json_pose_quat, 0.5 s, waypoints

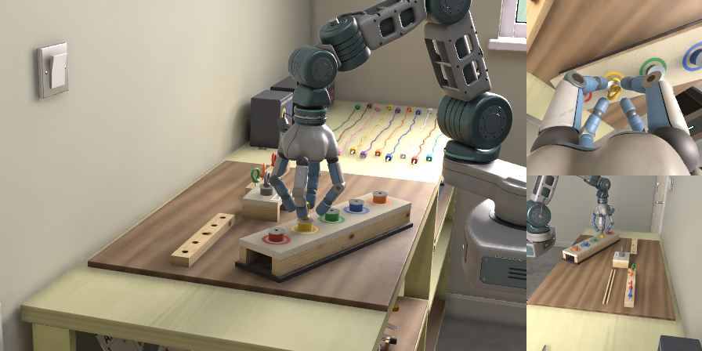R 467 148 117, 0 0 -100, -100 -1 0, 37, tips 0 -28 158, 28 0 157, 0 28 157, -28 0 158. Base. Camera 112 1625 614, 27 -92 -28, -96 -29 3
{"arm": {"position": [0.467, 0.148, 0.117], "rotation": [0.001, -0.712, 0.702, -0.001], "gripper": 0.037, "thumb": [0.000, -0.028, 0.158], "index": [0.028, 0.000, 0.157], "middle": [0.000, 0.028, 0.157], "ring": [-0.028, 0.000, 0.158]}, "base": [0.000, 0.000, 0.000]}

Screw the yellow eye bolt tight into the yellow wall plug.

{"arm": {"position": [0.467, 0.148, 0.116], "rotation": [0.000, -0.871, 0.491, 0.000], "gripper": 0.021, "thumb": [0.000, -0.018, 0.158], "index": [0.019, 0.000, 0.157], "middle": [0.000, 0.021, 0.157], "ring": [-0.019, 0.000, 0.158]}}
